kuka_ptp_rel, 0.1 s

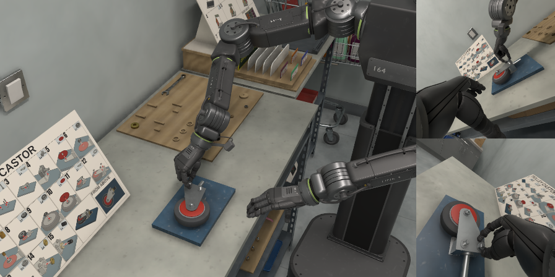R joints 55 66 -79 87 41 -45 63, 555 -429 70, 0 0 -100, 93 -35 0, 0, tips 3 31 104, 23 48 105, 6 38 58, -8 34 53, -18 33 48. L joints 75 1 -103 56 104 -18 -23, 589 -168 116, 12 -27 -96, -41 87 -29, 81, tips 13 10 103, 18 -89 104, 3 -90 105, -11 -90 102, -24 -88 86. Torso joints 835. Base. Camera 1316 100 938, -68 -41 -61, -52 85 0

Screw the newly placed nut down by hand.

R: GRIP(0.1)
R: SET_thumb({thumb_x 4.2, thumb_y 3.3, thumb_z -1.2})
R: SET_index({index_x -1.1, index_y -4.5, index_z -1.5})
